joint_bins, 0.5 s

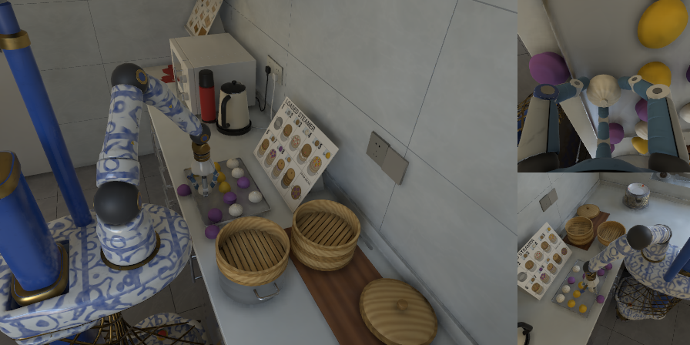R joints -74 49 -33 110 46 35 52, 350 327 35, 0 0 -100, 76 -64 0, 47, tips 0 -32 146, 27 16 146, -28 16 146. Torso joints 581. Base. Camera 121 -741 968, 31 72 -62, 93 -37 3

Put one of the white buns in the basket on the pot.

136 82 106 167 95 140 104 58 128 128 128 128 128 128 128 128 128 128 128 128 128
